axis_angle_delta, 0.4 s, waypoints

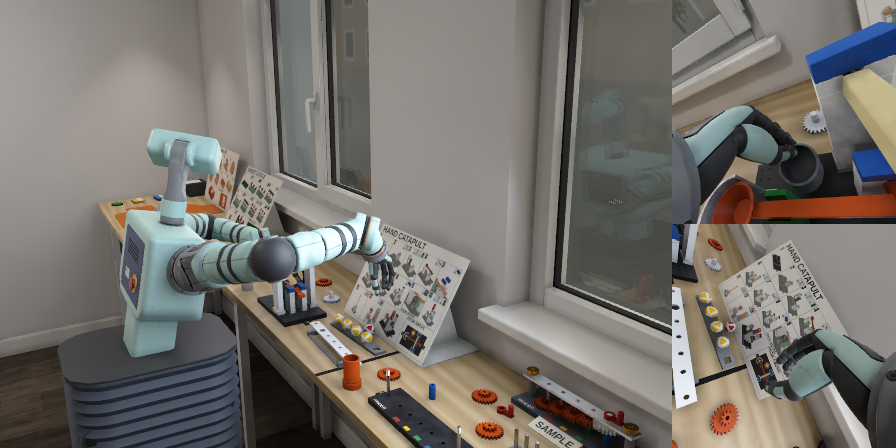R 502 -350 218, 1 0 -100, 87 50 1, 27, tips 13 20 105, 17 59 105, 4 59 105. L 510 158 61, 16 -29 -94, -92 -39 -3, 0, tips 14 -34 105, 18 -44 106, 4 -44 105. Base. Camera -274 -1656 816, 43 86 -27, 89 -46 -3

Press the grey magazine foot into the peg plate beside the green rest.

right gripper: 2.7; thumb: 0.0 -0.1 0.0; middle: 0.0 0.0 0.0
left position: 0.0 0.1 -0.5; rotation: -0.38 0.13 -0.92 1.9; thumb: 0.3 -1.1 -0.4; index: -0.1 1.0 -0.4; middle: 0.0 0.3 -0.1
base: 0.0 0.0 0.0
